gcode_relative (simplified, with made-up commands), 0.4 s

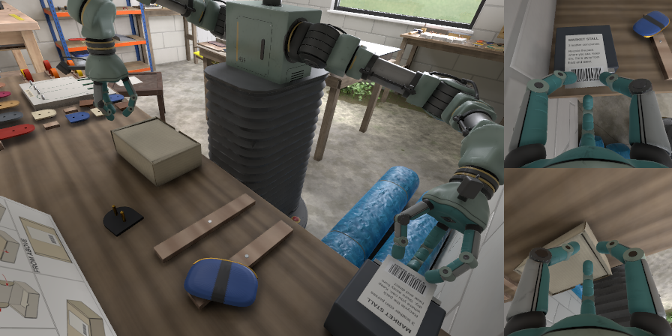R 552 -54 921, 3 0 -100, -84 -54 -3, 30, tips 0 -23 147, 20 12 147, -20 11 147. L 390 684 885, 80 -4 -60, 25 -88 40, 41, tips 0 29 147, 25 -14 146, -25 -14 146. Base. Camera 768 664 1242, -59 -55 -59, -71 70 6

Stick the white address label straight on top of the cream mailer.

T1 G91 G1 X0.4 Y0.1 Z-0.2 A0.0 B0.0 C0.0 S29.8
T2 G91 G1 X10.8 Y0.1 Z-0.3 A0.0 B0.0 C0.0 S41.7
